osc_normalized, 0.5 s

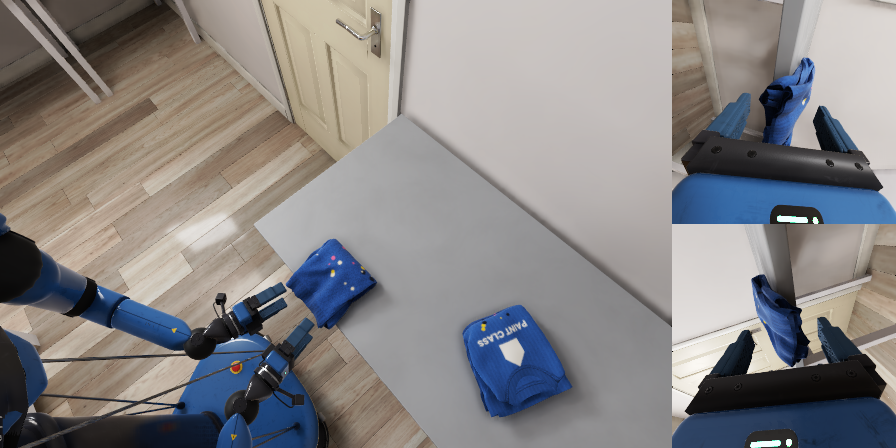R 385 -54 15, 94 25 -23, -24 0 -97, 89. L 385 63 11, 97 -6 -23, 23 0 97, 89. Base. Camera 407 -294 985, 20 39 -90, 78 -62 -9

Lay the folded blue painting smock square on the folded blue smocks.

[0.121, -0.006, -0.063, -0.001, -0.083, -0.001, -1.00, 0.122, -0.003, -0.070, 0.023, -0.094, 0.080, -1.00, 0.000, 0.000, 0.000]
